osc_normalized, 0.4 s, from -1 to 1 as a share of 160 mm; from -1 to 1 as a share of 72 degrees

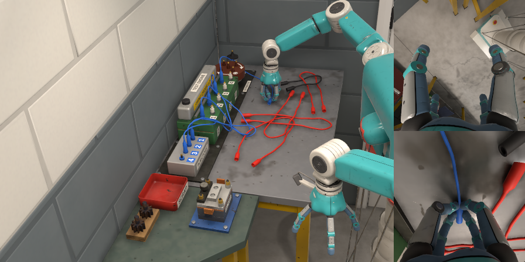R 384 -585 812, 1 6 -100, -48 88 5, 10, tips 0 -9 122, 10 0 122, 0 15 122, -14 0 122. L 328 346 984, 0 -1 -100, -1 -100 1, 126, tips 0 73 123, 73 0 123, 0 -73 123, -73 0 123. Base. Camera 528 1243 1881, 8 -83 -55, -100 -4 -9

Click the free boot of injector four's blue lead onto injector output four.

[0.009, 0.010, 0.260, -0.007, -0.021, 0.023, 1.00, 0.000, 0.000, 0.000, 0.000, 0.000, 0.000, 0.000, 0.000, 0.000, 0.000, 0.000, 0.000, 0.000, 0.000, 0.000, 0.000, 0.000, 0.000, -1.00, 0.000, 0.000, 0.000, 0.000, 0.000, 0.000, 0.000, 0.000, 0.000, 0.000, 0.000, 0.000, 0.000, 0.000, 0.000]
